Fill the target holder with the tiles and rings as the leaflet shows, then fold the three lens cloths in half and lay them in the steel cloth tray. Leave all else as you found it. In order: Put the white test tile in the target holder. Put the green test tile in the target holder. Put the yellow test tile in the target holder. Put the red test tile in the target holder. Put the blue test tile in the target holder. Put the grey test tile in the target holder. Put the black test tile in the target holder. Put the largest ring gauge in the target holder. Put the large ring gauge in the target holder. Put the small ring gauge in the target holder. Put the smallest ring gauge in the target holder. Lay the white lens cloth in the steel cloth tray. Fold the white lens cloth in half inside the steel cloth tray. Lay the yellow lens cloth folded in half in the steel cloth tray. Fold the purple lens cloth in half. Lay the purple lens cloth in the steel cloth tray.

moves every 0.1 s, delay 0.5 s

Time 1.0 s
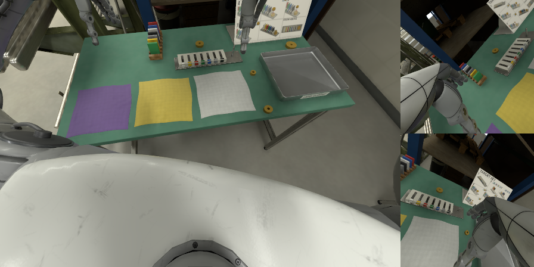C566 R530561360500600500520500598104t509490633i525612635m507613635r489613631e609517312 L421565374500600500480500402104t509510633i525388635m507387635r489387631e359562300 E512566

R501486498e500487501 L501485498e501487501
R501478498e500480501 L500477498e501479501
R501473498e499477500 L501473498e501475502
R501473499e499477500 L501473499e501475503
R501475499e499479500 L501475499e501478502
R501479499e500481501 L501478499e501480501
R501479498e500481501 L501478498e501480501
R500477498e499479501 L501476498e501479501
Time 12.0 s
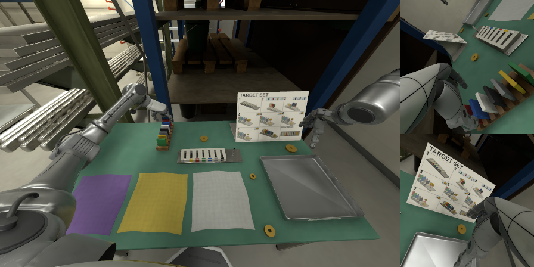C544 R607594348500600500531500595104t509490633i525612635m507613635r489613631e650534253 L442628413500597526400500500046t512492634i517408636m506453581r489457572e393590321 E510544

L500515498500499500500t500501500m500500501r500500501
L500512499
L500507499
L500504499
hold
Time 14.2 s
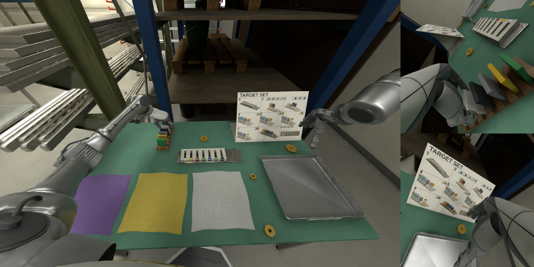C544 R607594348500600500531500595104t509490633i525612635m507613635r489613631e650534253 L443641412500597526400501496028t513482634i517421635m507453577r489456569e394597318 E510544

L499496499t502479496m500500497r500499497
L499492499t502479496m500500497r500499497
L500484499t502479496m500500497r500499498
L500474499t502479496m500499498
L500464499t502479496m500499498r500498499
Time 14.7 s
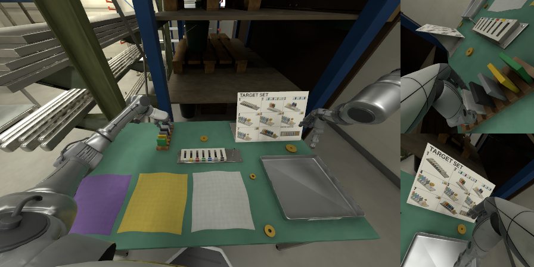C544 R607594348500600500531500595104t509490633i525612635m507613635r489613631e650534253 L443641412500597526400501496028t513481634i516421636m507453572r489456564e394597318 E510544

L500458498t502479496m500499499
L501458497500498500500t502479496
L504461493500494500500t502479496
L508470489500490500500t502479496
L511484485499486500500t502479496
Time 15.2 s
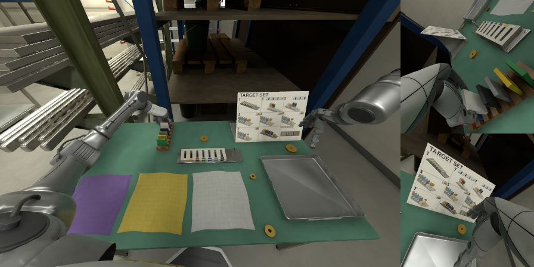C544 R607594348500600500531500595104t509490633i525612635m507613635r489613631e650534252 L443630412500597526400501496029t513481634i516421636m507452568r489454561e392593319 E510544

L513494483499484500500t502479496
L513499482500484499500t502479496
L513500482501484499500t502479496
L513501483500484500500t502479496
L513501483500483500500t502479496
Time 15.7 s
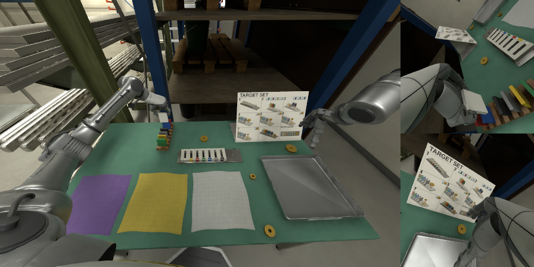C544 R607594348500600500530500595104t509490633i525612635m507613635r489613631e650534253 L446613408496597525402500482029t513481634i516421636m507452568r489453560e387589318 E510544

L514501483500483500500t502479496
L514501482500484500500t502479496
L513500483500484500500t502479496
L513500483500484500500t502479496
L513500483500483500500t502479496
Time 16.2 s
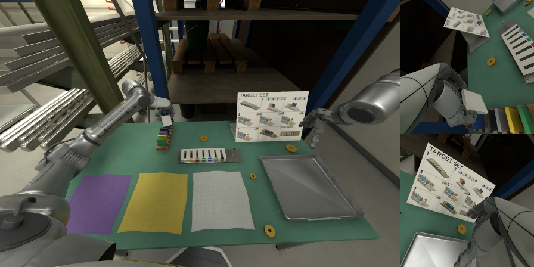C544 R607594348500600500530500595104t509490633i525612635m507613635r489613631e650534253 L453613399488597523412501452029t513481634i516421636m507452568r489453560e386595312 E510544

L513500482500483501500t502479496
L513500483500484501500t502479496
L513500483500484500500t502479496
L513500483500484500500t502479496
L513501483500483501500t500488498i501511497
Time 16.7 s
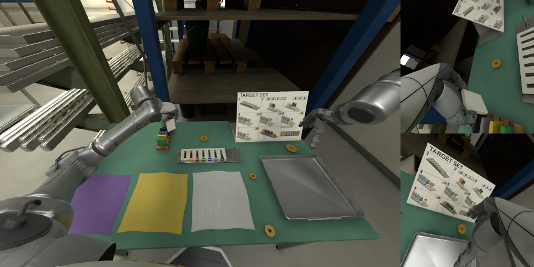C544 R607594348500600500531500595104t509490633i525612635m507613635r489613631e650534253 L460614390483597519431501427029t513481634i516421636m507452568r489453560e391603311 E510544

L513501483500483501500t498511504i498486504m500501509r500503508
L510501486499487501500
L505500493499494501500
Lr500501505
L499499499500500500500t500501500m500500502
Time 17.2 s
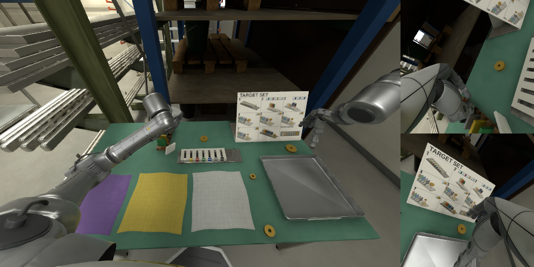C544 R607594348500600500531500595104t509490633i525612635m507613635r489613631e650534253 L467614381478597513457502410000t517461630i519441631m507452568r489453560e401609313 E510544

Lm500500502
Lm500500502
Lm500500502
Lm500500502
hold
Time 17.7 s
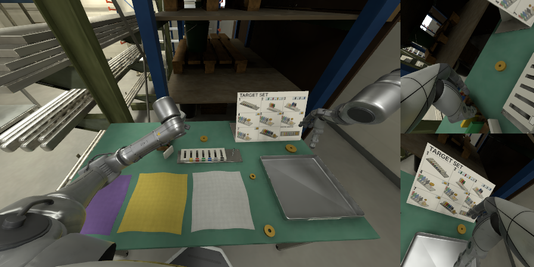C544 R607594348500600500531500595104t509490633i525612635m507613635r489613631e650534253 L469615377476597509468501405018t515474634i517426636m507453577r490457571e406611314 E510544

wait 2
Lt500502500i500497500m500500501
Lt498510502i501490502m499499513
Lt497520502i503476502m498483539
Lt495530500i507469500m499453551
Lt496524498i507475498m499439540
Lt498517496i506486497m502451516
hold
Lm501491499
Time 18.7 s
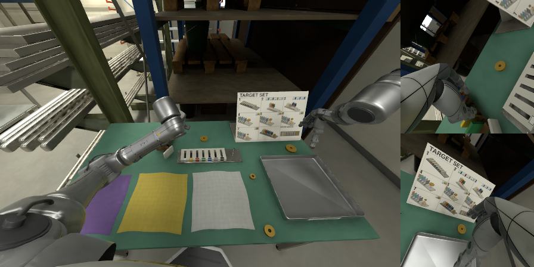C544 R607594348500600500531500595104t509490633i525612635m507613635r489613631e650534253 L469615377476597509468501405022t514476635i517422636m507454583r489457571e406611314 E510544

Lt500501500i500501500m501500500
L499500499501501500500t500498500i500505500m500505500
L498500498501503500500t501494501i500508500m500510500
L496501496502506501500t502490501i500509500m500511500
L494503493504509501500t502490500i500510500m500511500
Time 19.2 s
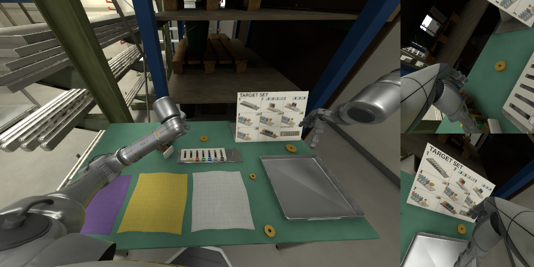C544 R607594348500600500531500595104t509490633i525612635m507613635r489613631e650534253 L469615377476597509468501405104t509509633i525388635m507390635r489457571e406611314 E510544

L492505492505512501500t502489500i500510500m500511500
L491505491505514502500t502490500i500511500m500511500
L490506490505515502500t502490500i500511500m500511500
L491506490506516502500t502489500i500511500m500511500
L491506491506516502500t502490500i500511500m500511500
